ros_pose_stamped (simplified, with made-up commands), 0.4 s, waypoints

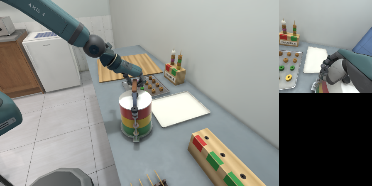R 496 -390 1038, 32 11 -94, 36 -93 1, 16, tips 13 33 123, 24 61 124, 7 67 125. Base. Camera 41 -709 1382, 68 44 -58, 53 -85 -2
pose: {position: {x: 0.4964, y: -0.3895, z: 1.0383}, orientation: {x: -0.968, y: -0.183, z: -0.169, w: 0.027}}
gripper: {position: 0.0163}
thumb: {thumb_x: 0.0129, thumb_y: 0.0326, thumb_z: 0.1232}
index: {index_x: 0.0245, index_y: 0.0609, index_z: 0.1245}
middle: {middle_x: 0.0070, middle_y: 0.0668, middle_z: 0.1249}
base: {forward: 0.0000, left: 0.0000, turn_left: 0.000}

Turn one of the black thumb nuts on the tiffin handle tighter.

pose: {position: {x: 0.4934, y: -0.3906, z: 1.0375}, orientation: {x: -0.969, y: -0.180, z: -0.168, w: 0.028}}
gripper: {position: 0.0259}
thumb: {thumb_x: 0.0115, thumb_y: 0.0276, thumb_z: 0.1234}
index: {index_x: 0.0247, index_y: 0.0658, index_z: 0.1246}
middle: {middle_x: 0.0072, middle_y: 0.0714, middle_z: 0.1251}
base: {forward: -0.0001, left: 0.0000, turn_left: -0.001}
